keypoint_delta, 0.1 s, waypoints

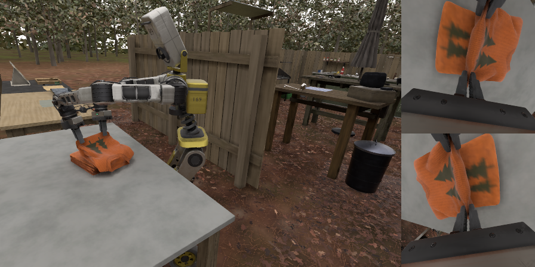R -495 445 1106, 13 96 -24, -82 24 51, 7. L -564 445 996, 28 96 -1, 83 -24 -51, 7. Base. Camera 1347, 2 35 94, 100 -6 0

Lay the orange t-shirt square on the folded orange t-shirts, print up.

R498506502487505507494501503 L498506502486506508494501503 B500500500
